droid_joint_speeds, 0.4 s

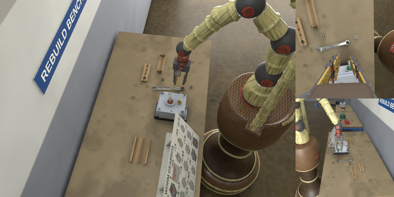R joints -12 2 40 108 1 29 83, 455 92 151, 0 1 -100, -96 -29 -1, 35. Torso joints 326. Base. Camera 61 962 1465, 32 -43 -85, -84 -54 -4

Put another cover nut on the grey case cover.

[0.46, 0.07, 0.25, 0.12, 0.05, -0.42, -1.66, 0.73, 0.000, 0.000, 0.000, 0.000]
